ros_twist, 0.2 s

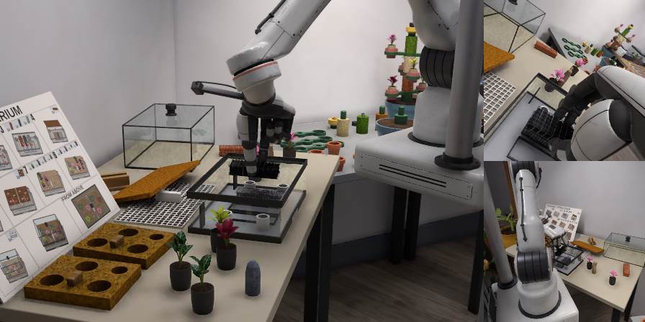R 287 397 114, 12 -9 -99, 56 -81 15, 31, tips 21 39 176, 34 91 178, 9 92 177, -14 60 79, -31 60 72. Base. Camera -673 1294 526, 71 -64 -30, -67 -75 0

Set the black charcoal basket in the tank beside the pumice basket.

twist: {linear: {x: -0.061, y: 0.038, z: -0.113}, angular: {x: -0.04, y: -0.03, z: -0.11}}
gripper: {position: 0.016}
thumb: {thumb_x: 0.000, thumb_y: 0.000, thumb_z: 0.000}
index: {index_x: 0.000, index_y: 0.000, index_z: 0.000}
middle: {middle_x: 0.000, middle_y: 0.000, middle_z: 0.000}
ring: {ring_x: 0.000, ring_y: 0.000, ring_z: 0.000}
little: {little_x: 0.000, little_y: 0.000, little_z: 0.000}
cmd_vel: {linear: {x: 0.000, y: 0.000}, angular: {z: 0.00}}
